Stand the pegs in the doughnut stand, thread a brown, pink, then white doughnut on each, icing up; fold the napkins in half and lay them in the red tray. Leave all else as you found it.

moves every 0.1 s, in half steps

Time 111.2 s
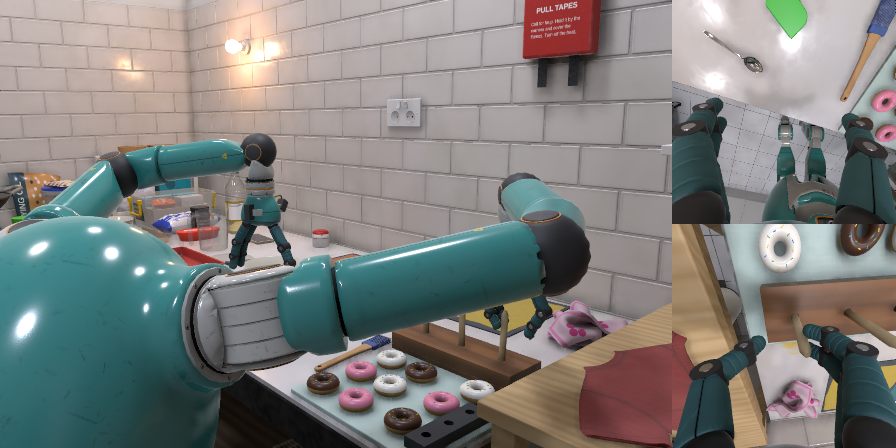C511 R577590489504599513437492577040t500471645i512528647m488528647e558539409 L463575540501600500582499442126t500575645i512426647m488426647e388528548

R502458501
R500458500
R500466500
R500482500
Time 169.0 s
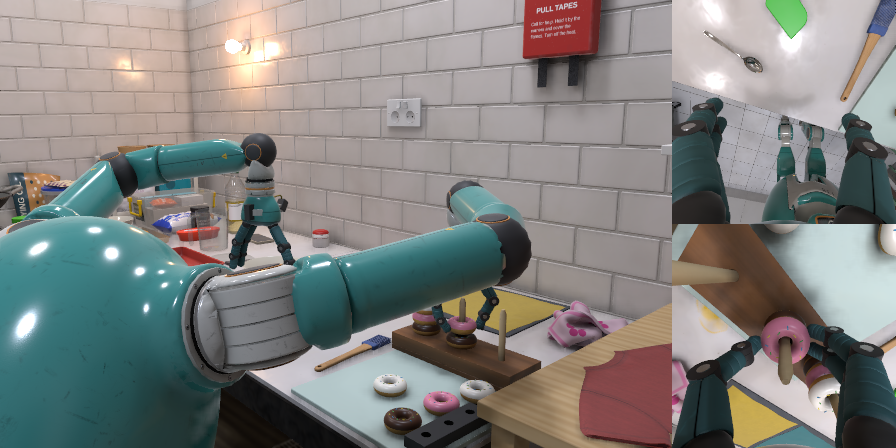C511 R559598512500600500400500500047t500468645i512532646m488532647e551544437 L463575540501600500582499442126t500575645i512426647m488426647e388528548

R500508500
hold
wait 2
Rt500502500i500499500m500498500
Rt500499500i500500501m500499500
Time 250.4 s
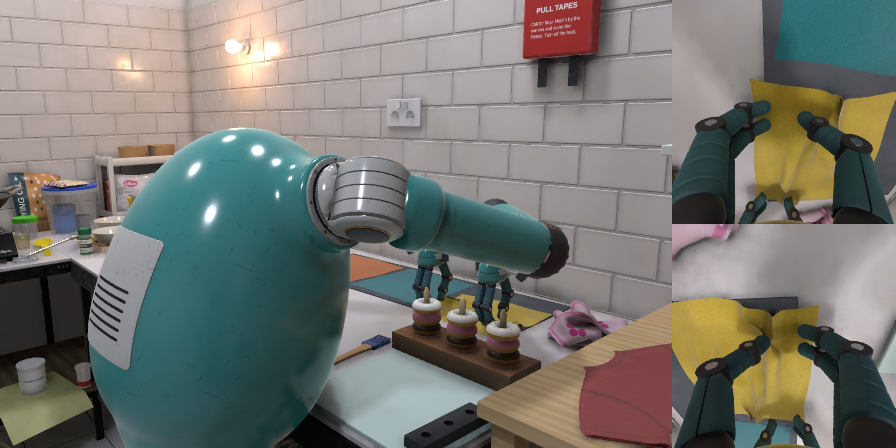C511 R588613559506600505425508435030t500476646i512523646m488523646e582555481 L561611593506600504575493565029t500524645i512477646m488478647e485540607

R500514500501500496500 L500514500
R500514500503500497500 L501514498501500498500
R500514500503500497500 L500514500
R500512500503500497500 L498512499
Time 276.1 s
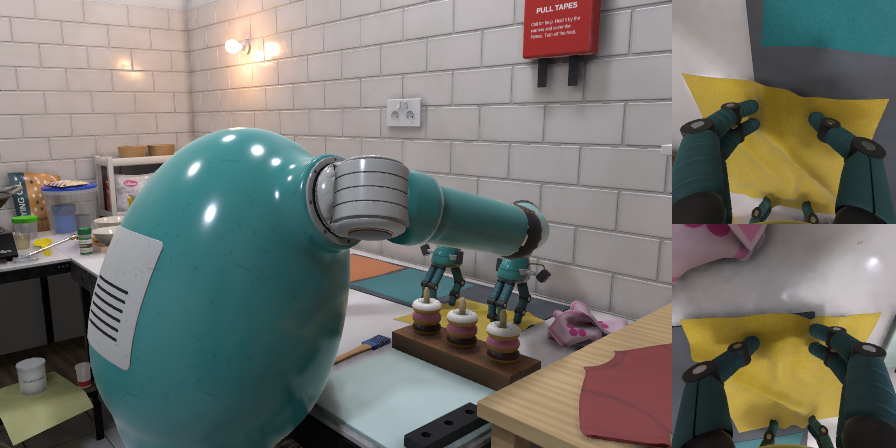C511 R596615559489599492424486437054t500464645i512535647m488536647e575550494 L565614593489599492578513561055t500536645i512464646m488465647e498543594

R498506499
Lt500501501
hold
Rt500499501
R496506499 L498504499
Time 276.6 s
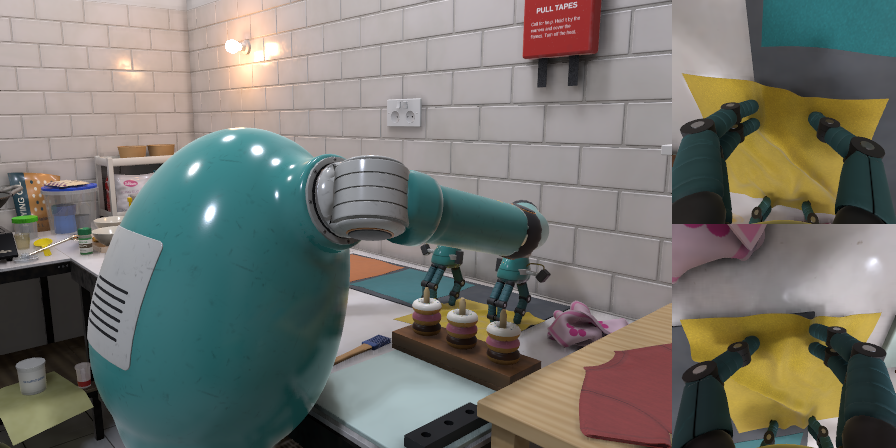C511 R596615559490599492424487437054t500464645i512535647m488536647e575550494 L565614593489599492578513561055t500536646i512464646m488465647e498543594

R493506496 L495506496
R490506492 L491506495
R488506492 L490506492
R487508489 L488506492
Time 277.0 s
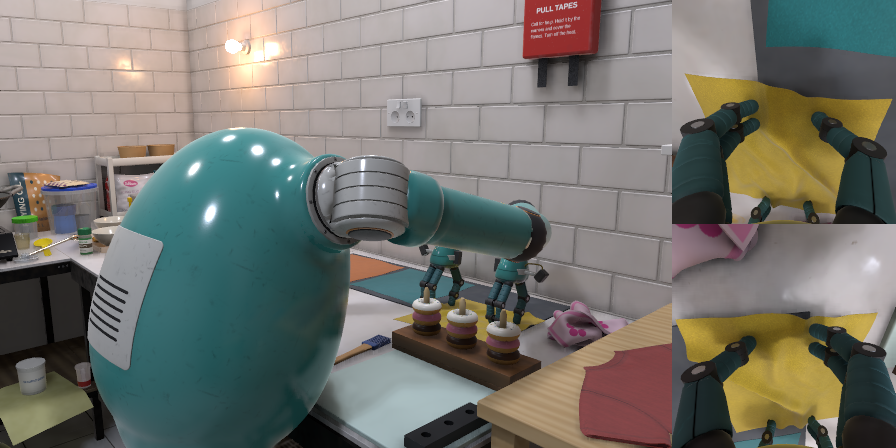C511 R594615558490599492424487437059t500459646i512535647m488536647e577551492 L564614592490599493578513561059t500540646i512464646m488465647e497543595

R485508489t500504500 L488506492t500497500
R485508489 L486506491t500495499
R485508489t500507500 L486506491t500494499
R486508487t500508499 L486506491t500494499
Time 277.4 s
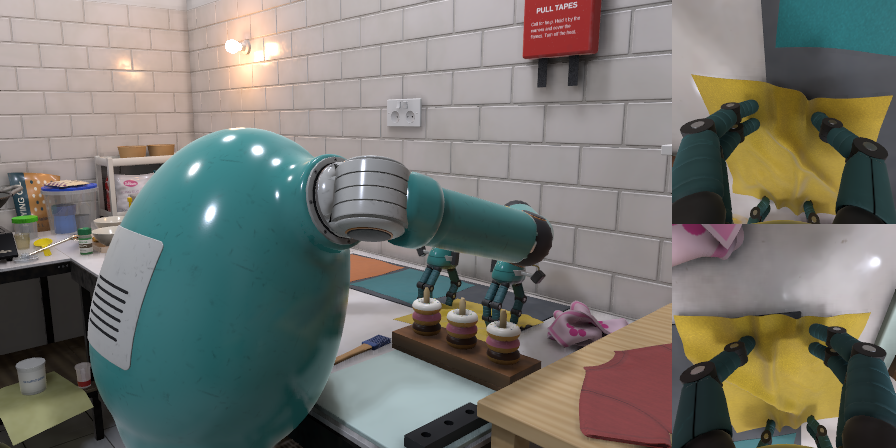C511 R592615557490599492424488436059t500459646i512535647m488536647e578552489 L562614590490599493579513561057t500539645i512464646m488465647e495543598

R486508487 L488506492t500494500
R487506489t500508499 L490506492
R489506490t500508500 L489506494t500494500
hold
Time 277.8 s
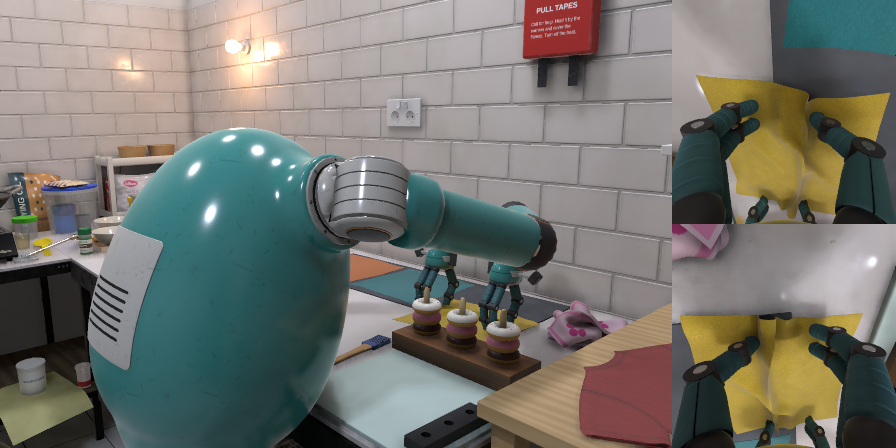C511 R590615555490599492424487436054t500465645i512535647m488536647e579553487 L561614589490599493579513561055t500537645i512464646m488465647e493543599

Rt500505500
hold
Rt500503500
Rt500502500
hold
Rt500501499
R500506500 L498506499
R504506501 L502504501
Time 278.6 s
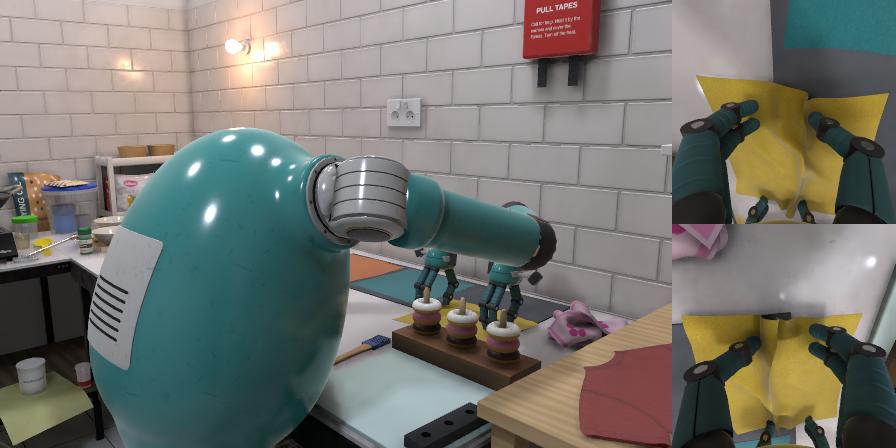C511 R590615555489599492424487436052t500466645i512535647m488536647e579553487 L561614589490599493579513561054t500535645i512464646m488465647e493543599

R507504504t500500501 L503504503t500497500
R509504505t500499501 L507504504
R512504508t500496501 L508504507
R514504509t500494501 L510504508t500502500
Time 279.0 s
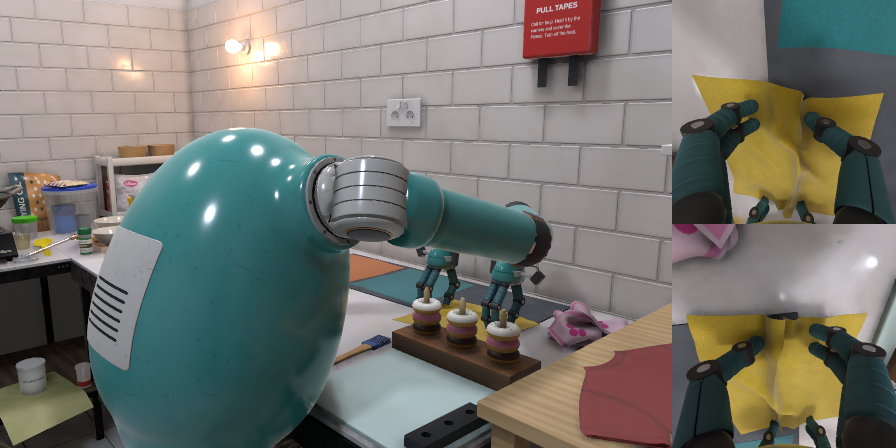C511 R592615556489599491424486436049t500469645i512535647m488536647e578553489 L562614590489599492578514561049t500531645i512464646m488465647e495543597

R514504509t500493501 L512502508t500504501
R514504509t500492501 L512502508t500506501
R513504511t500492501 L512502508t500507501
R513504511t500491501 L511502510t500508501
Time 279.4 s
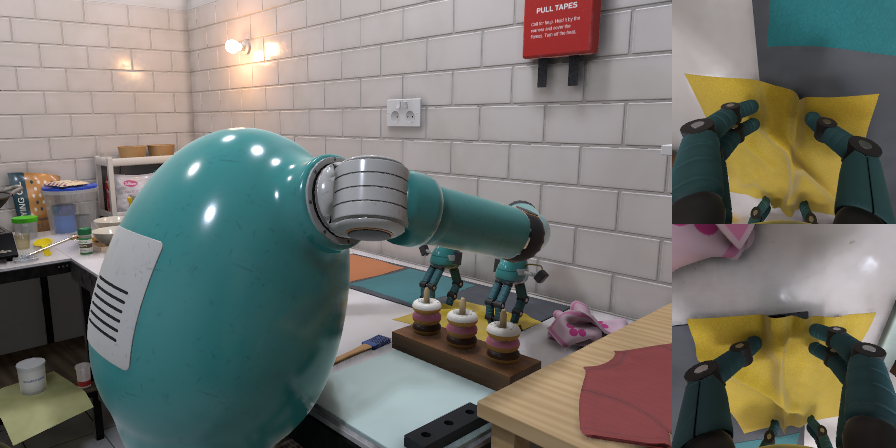C511 R594615558489599491424486437052t500466645i512535647m488536647e576551493 L565614592489599492578514561051t500533645i512464646m488465647e497543595

R512506508 L509502510t500508501
R510506508t500492501 L508504507t500507501
hold
Rt500492501 L503504503t500506501
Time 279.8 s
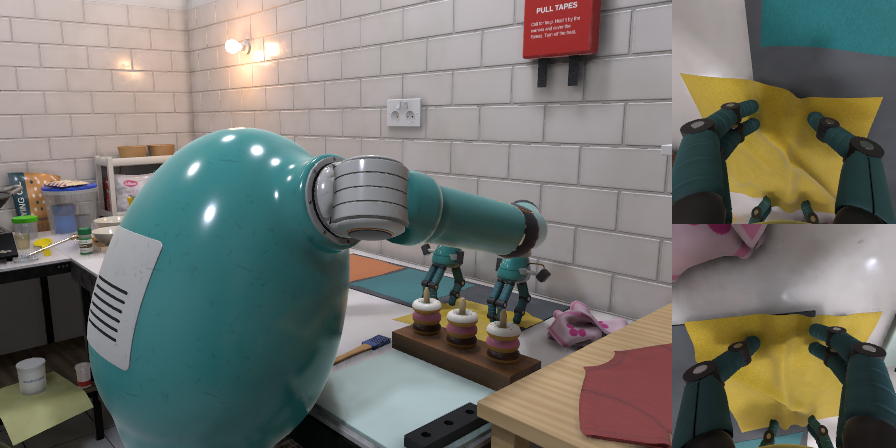C511 R596615560489599491424486436054t500464645i512535647m488536647e575550496 L566614593489599492578514561054t500536646i512464646m488465647e499543593

Rt500492501
Lt500506500
Rt500492501 Lt500506500
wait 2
R506506502t500492501 L503504503
R507506504500500500500 L506504506500500500500
R509506505t500491501 L509504510t500504501
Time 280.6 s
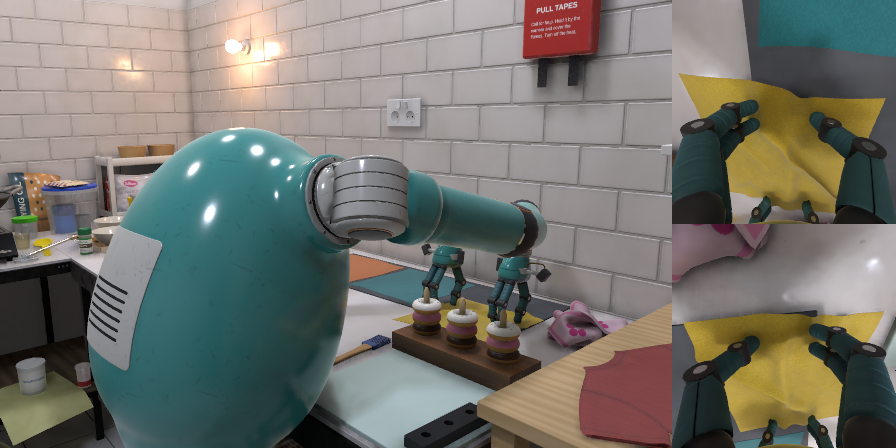C511 R596615560489599492424486436054t500464645i512535647m488536647e574550496 L566614593489599492578514560056t500538645i512464646m488465647e499543592

R511508506501500498500 L511504510501500498500
R512508508 L511504510
R512508508501500498500 L511504512503500499500
R514508509 L513504513503500499500
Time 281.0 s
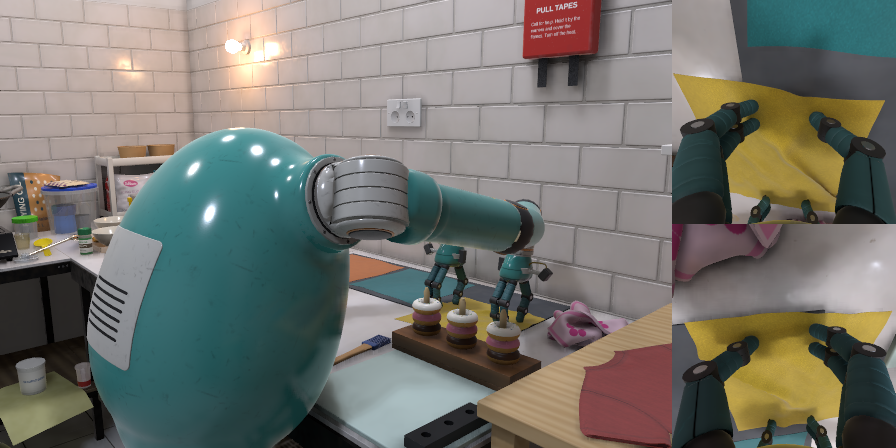C511 R598615561490599492424488436055t500463646i512535647m488536647e573549498 L568614595490599493579513561056t500537646i512464646m488465647e501543590

R515508507501500498500 L513504513501500498500
R513508506 L513504513501500498500
R513508506501500498500 L513504513t500503500
R512508508 L511504510503500499500
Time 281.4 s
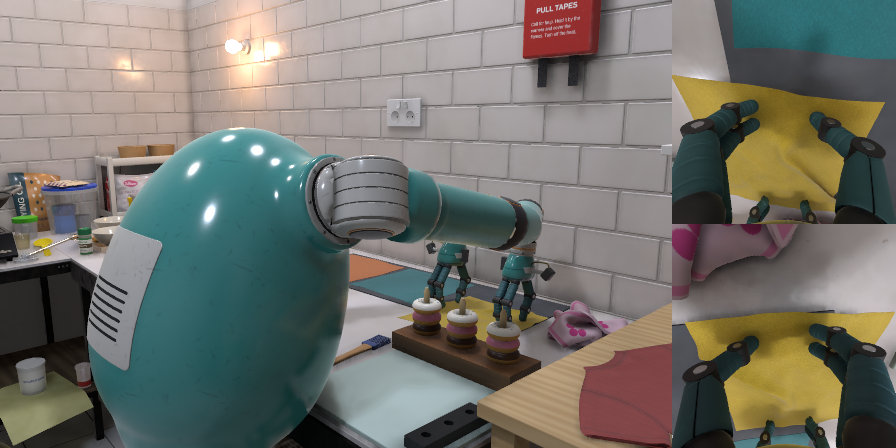C511 R600615563492599494424490436055t500463646i512535647m488536647e571548501 L571614597491599494579511560056t500538646i512464646m488465647e504543586

R511508506501502498500 L508504509
L504504506t500501500
Rt500493501 Lt500500501
Rt500493500 Lt500500501
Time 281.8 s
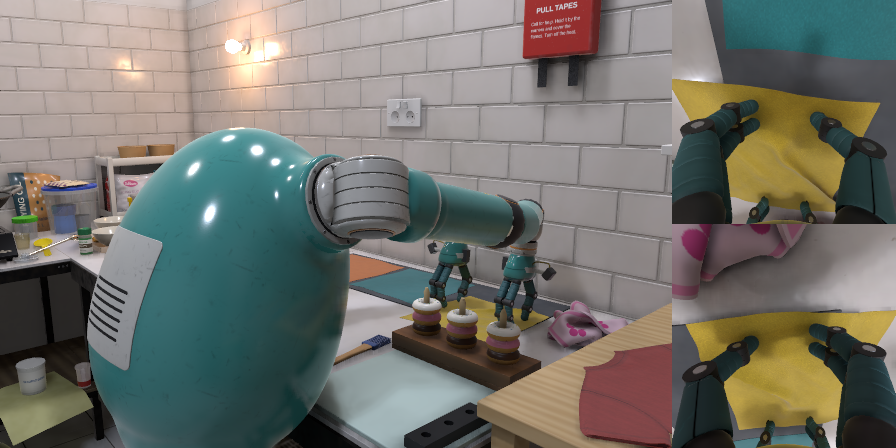C511 R601615564493600494423491436055t500463646i512535647m488536647e571547502 L572614599492600495579510561056t500538646i512464646m488465647e505543585

hold
Lt500500499
hold
Rt500494501 L500502500
R503500499 L500496500
R503494499 L500490500
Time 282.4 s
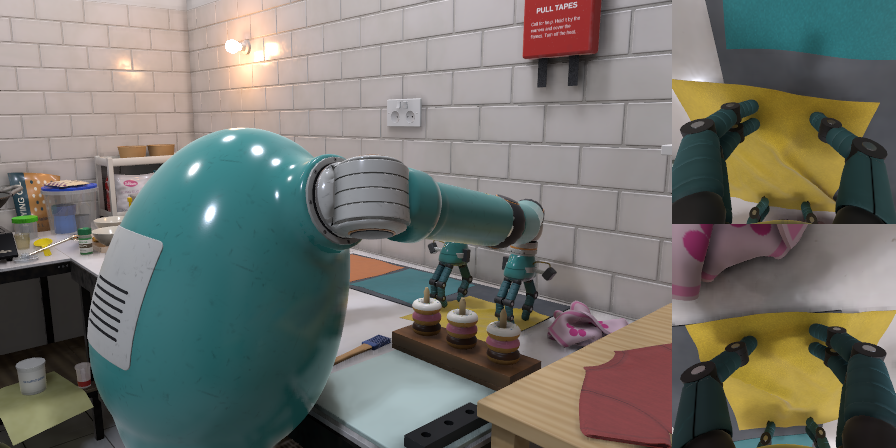C511 R602615564493600494423491436059t500459646i512535647m488536647e571547502 L572614599492600495579510561056t500538645i512464646m488465647e505542585

R501490498t500496501 L498486499t500499500
R495488496t500502500 L495488496
R492490493t500505500 L492492493
R489496490t500506499 L489498490
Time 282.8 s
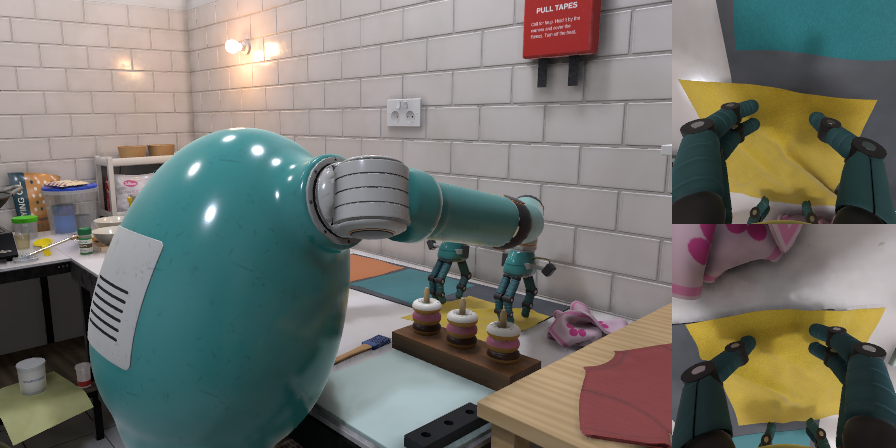C511 R601612563493600494423491437058t500460646i512535647m488536647e573547500 L571611598492600495579510561055t500537645i512464646m488465647e503541588

R487500489 L487502489
R487502489 L485502489
R487502489 L485502489
R489506490 L488506492
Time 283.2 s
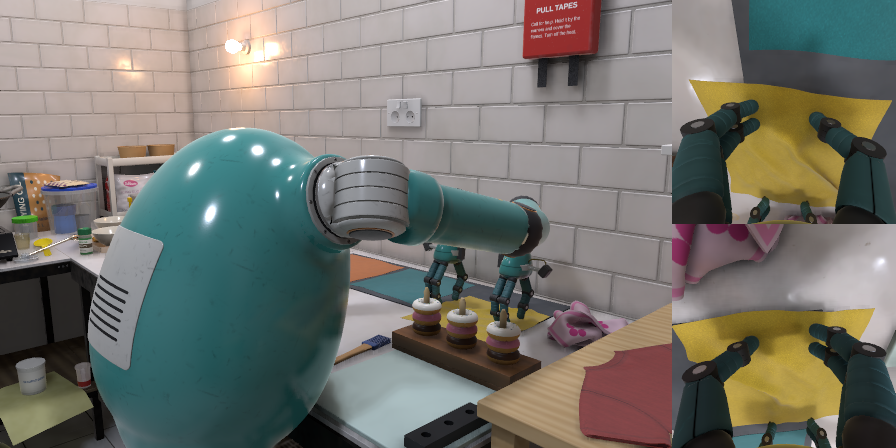C511 R598613561493600494423491437055t500463645i512535647m488536647e576549495 L568612595492600495579510561055t500537645i512464646m488465647e499541594

R494510494 L493510496
R497514497 L497514497
R498514499 L499514497
R498510499 L500512500
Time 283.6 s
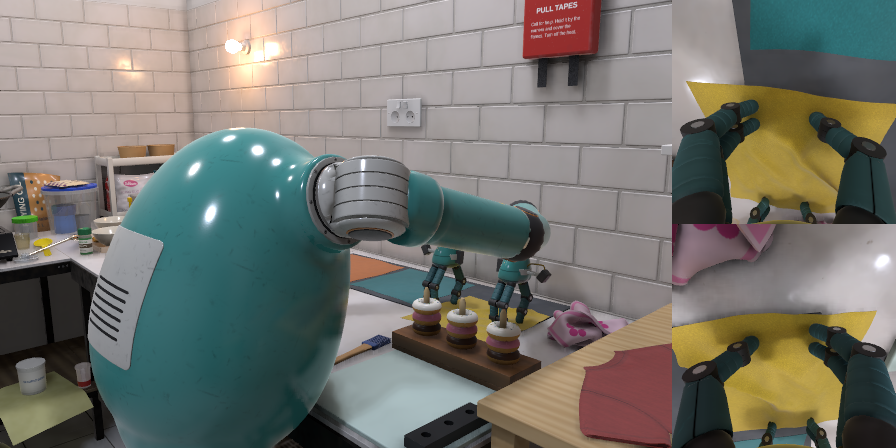C511 R597615560493600494423491437055t500464645i512535647m488536647e576551493 L567614595492600495579510561055t500537645i512464646m488465647e498542594

R500506500 L500506500
hold
Lt500500501
hold
L498504499
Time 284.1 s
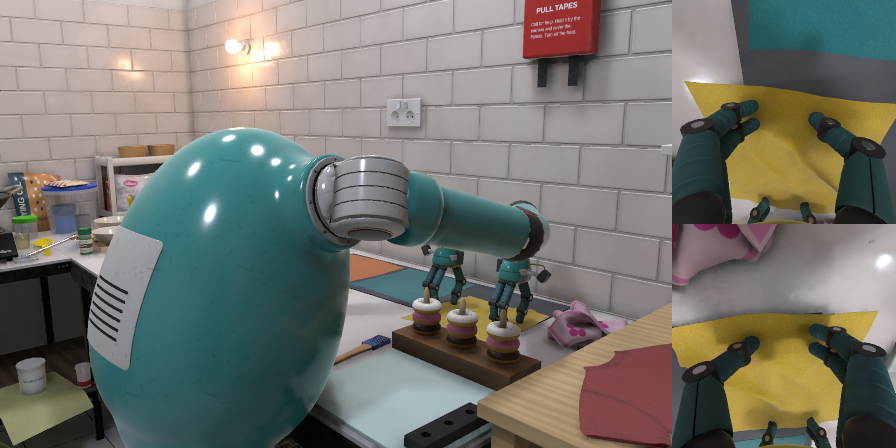C511 R597615560493600495423491437054t500464645i512535647m488536647e576551493 L567614595492600495579509561055t500536645i512464646m488465647e498543594

R496504499t500499501 L496504499
R493504496 L493506496
R490504492 L490506492
R487506489 L486506491
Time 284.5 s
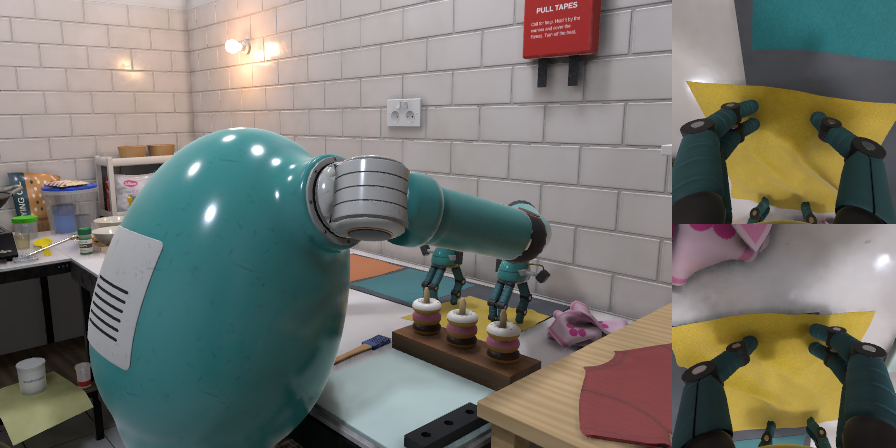C511 R596615560493600495423492437057t500461646i512535647m488536647e577552492 L567614594493600495579509561057t500539646i512464646m488465647e497543596

R485506489t500503500 L484506490
R485506489 L482506490t500496500
R487506489t500506500 L482506490t500495499
R487506487t500507500 L484506490t500494499
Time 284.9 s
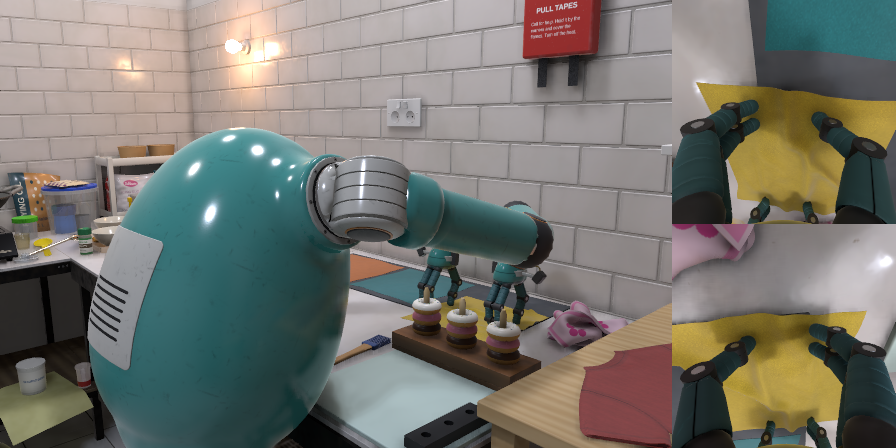C511 R594615558494600495423492436059t500459646i512535647m488536647e578553488 L564614592493600495579508561058t500540646i512464646m488465647e494543599

R486506487e506500487 L485506489t500494499
R486506487t500507499 L485506489t500495500
R487506489t500507499 L486504491t500495500
R491506490t500506499 L487504494
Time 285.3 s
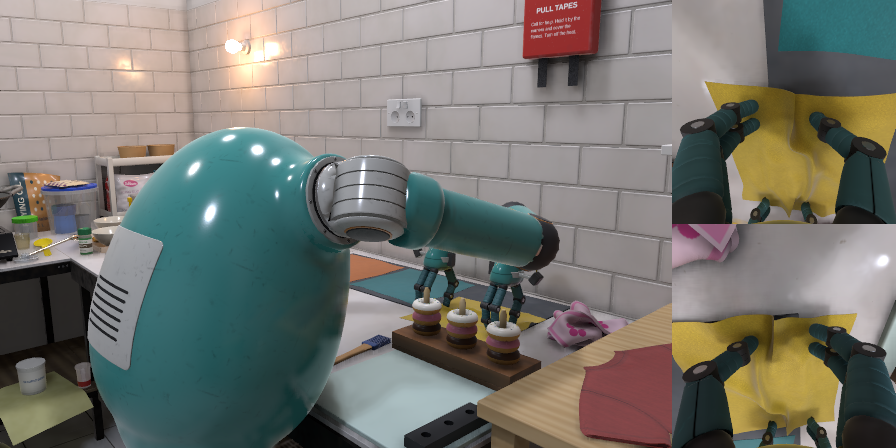C511 R591615556494600495423492436055t500463646i512535647m488536647e580553486 L561614590493600495579508561055t500537645i512464646m488465647e492543600

R494504494t500506499
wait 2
Rt500503500
Rt500502500
Rt500501500
L497506497
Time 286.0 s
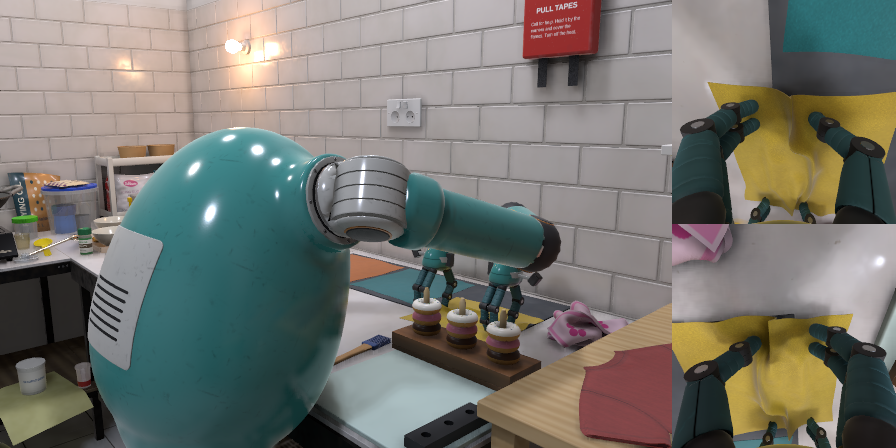C511 R591615555493600495423491436052t500466645i512535647m488536647e580553485 L560614590493600495579509561055t500536645i512464646m488465647e491543601

R497504497t500500501 L495506496
R494504494 L492506493t500497500
R492504493 L488506492
R492506493t500501500 L488506492
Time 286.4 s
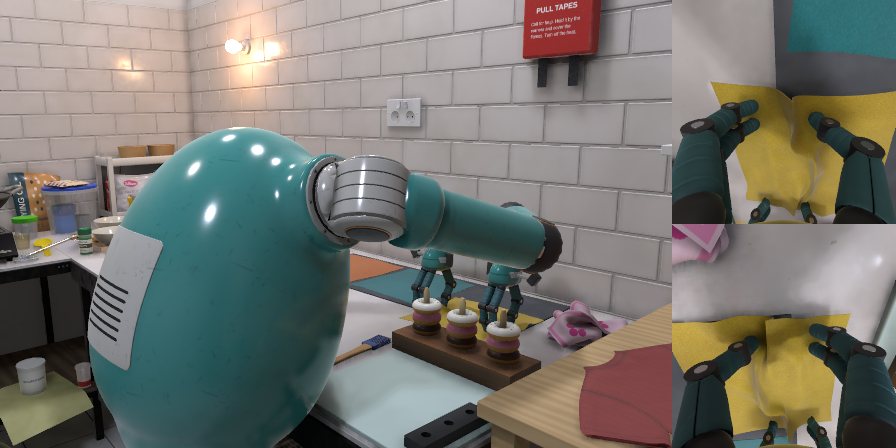C511 R590615554493600495423492437055t500463646i512535647m488536647e580554484 L559614589493600495579508561055t500536645i512464646m488465647e490543602

R492506493 L488506492
R490506492 L488506492
R491506490t500504499 L488506492
R492506491 L490506492
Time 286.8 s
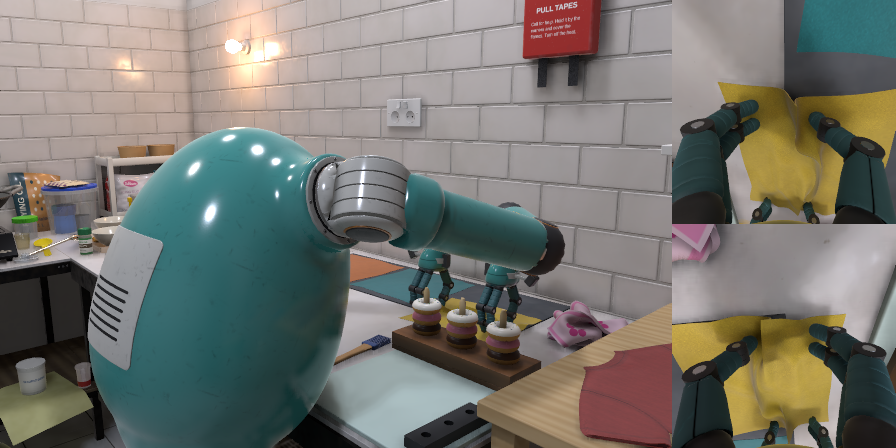C511 R588615553494600495423492437057t500462646i512535647m488536647e581554482 L558614588493600495579508561055t500537646i512464646m488465647e489543603

Rt500505499
R497504497
hold
Rt500504500
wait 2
R500504500 L500506500
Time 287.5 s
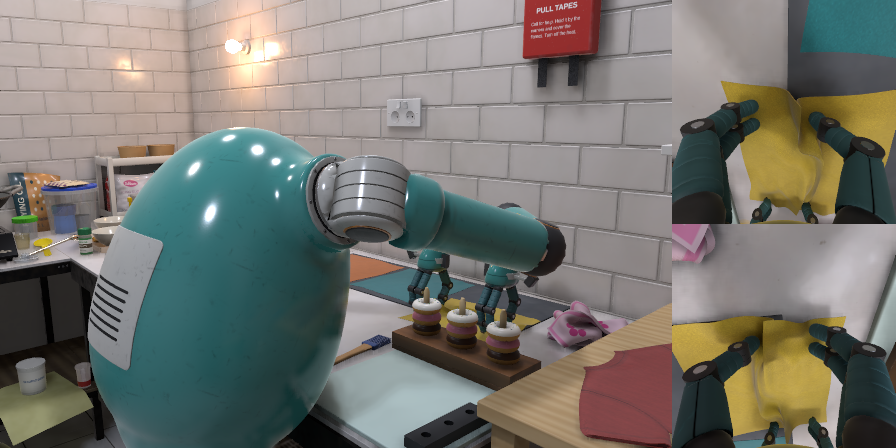C511 R588615553493600495423491437054t500464645i512535647m488536647e581554482 L557614587493600495579508561055t500537646i512464646m488465647e488543603

R503504503 L503506503
R507504504 L508506507
R508504507 L511504510t500499500
R510504508t500499501 L513504511
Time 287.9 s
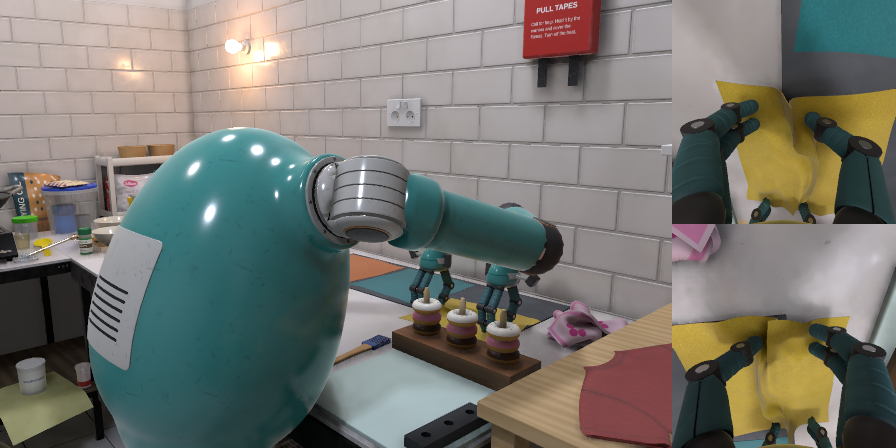C511 R589615554493600494423491437050t500468645i512535647m488536647e580554484 L559614588492600495579509561049t500531645i512464646m488465647e490543602

R512504508t500497501 L513504511t500504501
R512504508t500494501 L515504511t500506501
R512504508t500493501 L515504511t500508501
R513504511t500492501 L515504511t500509501
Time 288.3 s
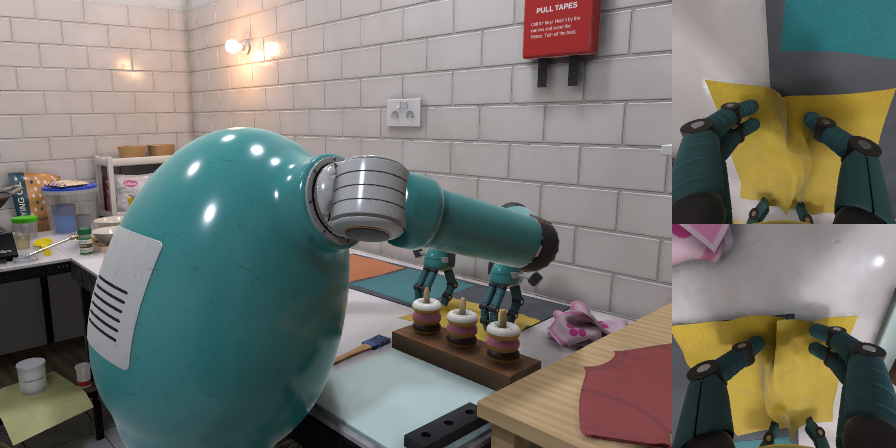C511 R591615555493600494423491437049t500469645i512535647m488536647e579553486 L561614590492600495579510561049t500531645i512464646m488465647e492543600

R513504511t500491502 L515504511t500509501
R510504508t500491502 L513504513t500509502
R509504505t500491501 L509504510t500509502
Rt500491501 L506504506
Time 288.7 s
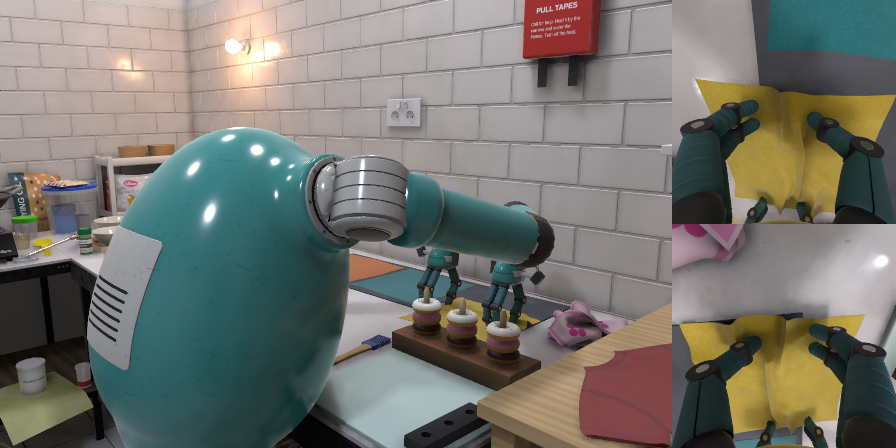C511 R593615557493600494423491437053t500466646i512535647m488536647e578552488 L564614592492600495579509561053t500535645i512464646m488465647e495543598

R506506502 Lt500509501
Rt500492501
hold
Rt500491500
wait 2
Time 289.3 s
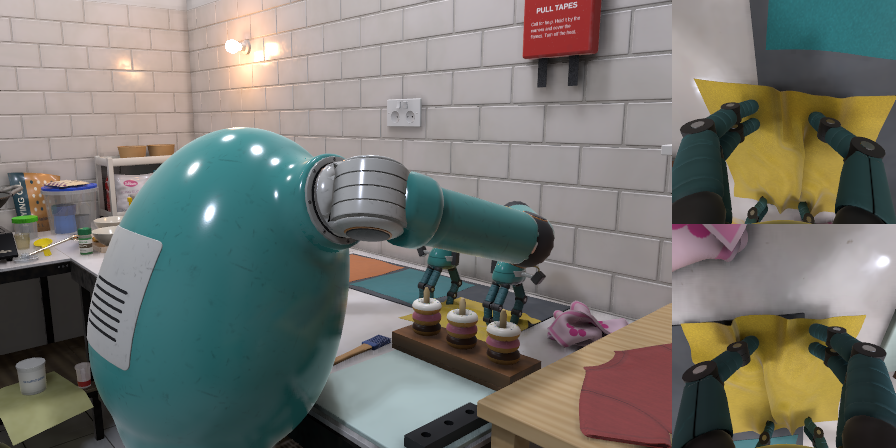C511 R593615557493600494423491436056t500462645i512535647m488536647e578552488 L564614592492600495579509561055t500536646i512464646m488465647e495543597

Lt500508501
Lt500507501i500511501m500511501
Li500508503m500509502
Rt500495501 Li500508502m500509501
Li500510500m500511500
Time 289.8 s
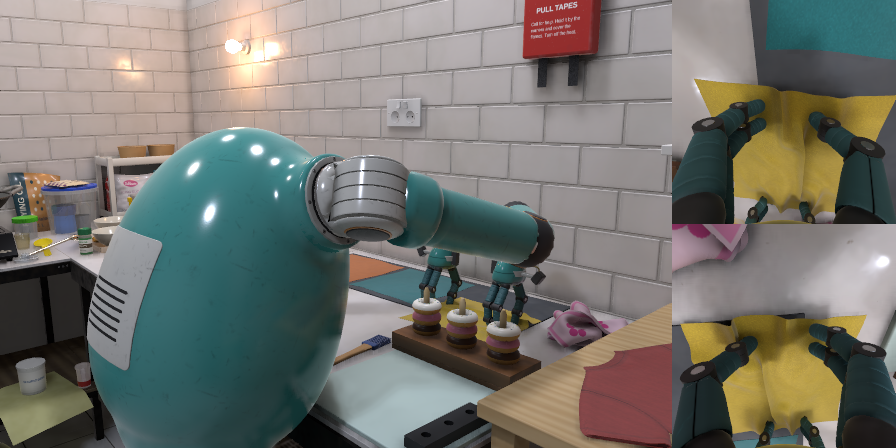C511 R593615557493600494423491436057t500461645i512535647m488536647e578552488 L564614592492600495579509561047t500537646i512472649m488473648e495543597

Rt500496501 Li500512499m500512499
Li500512499m500512499
Rt500496501 Li500512499m500510499
Rt500497501 Li500508499m500507499
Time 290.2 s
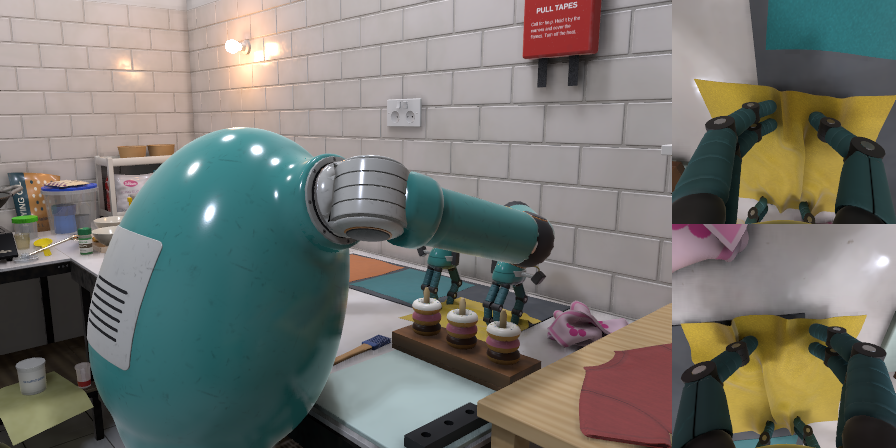C511 R593615557493600495423491436056t500462646i512535647m488536647e578552488 L564614592492600495579509561034t500537646i512485648m488486647e495543597

hold
hold
Rt500499500i500492500m500492500
Ri500491502m500492502
